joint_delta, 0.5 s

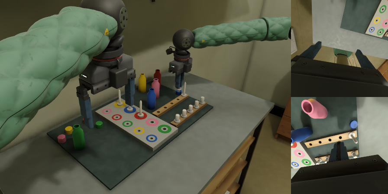R joints 103 54 -104 106 -84 84 -128, 763 -297 100, 0 0 -100, -2 -100 0, 8. L joints 118 57 -95 123 -67 97 -113, 596 238 302, 0 0 -100, 0 -100 0, 110. Torso joints 588. Base. Camera 236 523 610, 57 -64 -51, -74 -67 1

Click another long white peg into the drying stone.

R522427523515533520587492 L499500500500499500500500 B500500500
